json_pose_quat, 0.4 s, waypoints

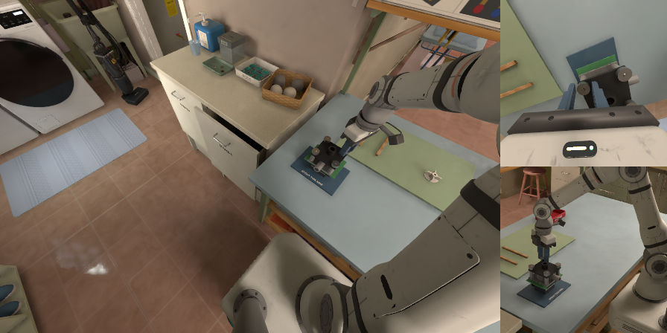R 480 215 129, 0 0 -100, -96 28 0, 31. Base. Camera -26 198 626, 38 37 -85, 69 -72 0
{"arm": {"position": [0.480, 0.215, 0.129], "rotation": [0.002, 0.599, -0.801, -0.001], "gripper": 0.031}, "base": [0.000, 0.000, 0.000]}

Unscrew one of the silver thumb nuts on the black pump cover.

{"arm": {"rotation": [0.002, 0.366, -0.931, -0.001], "gripper": 0.020}}
